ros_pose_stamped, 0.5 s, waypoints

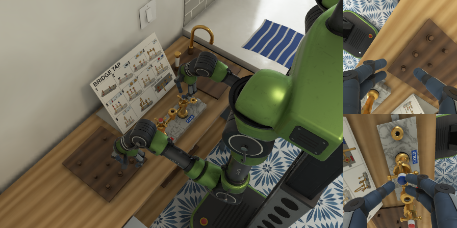R 474 -47 192, 5 11 -99, -99 9 -4, 16, tips 0 -17 144, 12 18 146, -12 16 147. L 441 341 173, 0 0 -100, 83 55 0, 46, tips 0 32 145, 12 -31 147, -12 -30 146. Base. Camera -10 644 1262, 35 -44 -83, -78 -62 0
right_pose: {position: {x: 0.4743, y: -0.0472, z: 0.1924}, orientation: {x: -0.672, y: 0.738, z: 0.025, w: 0.057}}
right_gripper: {position: 0.0163}
right_thumb: {thumb_x: 0.0000, thumb_y: -0.0167, thumb_z: 0.1442}
right_index: {index_x: 0.0115, index_y: 0.0179, index_z: 0.1461}
right_middle: {middle_x: -0.0115, middle_y: 0.0156, middle_z: 0.1467}
left_pose: {position: {x: 0.4408, y: 0.3415, z: 0.1730}, orientation: {x: -0.474, y: -0.880, z: 0.000, w: 0.000}}
left_gripper: {position: 0.0458}
left_thumb: {thumb_x: 0.0000, thumb_y: 0.0324, thumb_z: 0.1454}
left_index: {index_x: 0.0115, index_y: -0.0307, index_z: 0.1470}
left_middle: {middle_x: -0.0115, middle_y: -0.0303, middle_z: 0.1464}
base: {forward: 0.0000, left: 0.0000, turn_left: 0.000}

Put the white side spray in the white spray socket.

right_pose: {position: {x: 0.5501, y: -0.1276, z: 0.2000}, orientation: {x: -0.634, y: 0.773, z: 0.015, w: 0.035}}
right_gripper: {position: 0.0454}
right_thumb: {thumb_x: 0.0000, thumb_y: -0.0313, thumb_z: 0.1452}
right_index: {index_x: 0.0115, index_y: 0.0310, index_z: 0.1461}
right_middle: {middle_x: -0.0115, middle_y: 0.0299, middle_z: 0.1462}
left_pose: {position: {x: 0.4407, y: 0.3415, z: 0.1730}, orientation: {x: -0.474, y: -0.880, z: 0.000, w: 0.000}}
left_gripper: {position: 0.0459}
left_index: {index_x: 0.0115, index_y: -0.0308, index_z: 0.1465}
left_middle: {middle_x: -0.0115, middle_y: -0.0310, middle_z: 0.1461}
base: {forward: 0.0001, left: 0.0000, turn_left: 0.000}
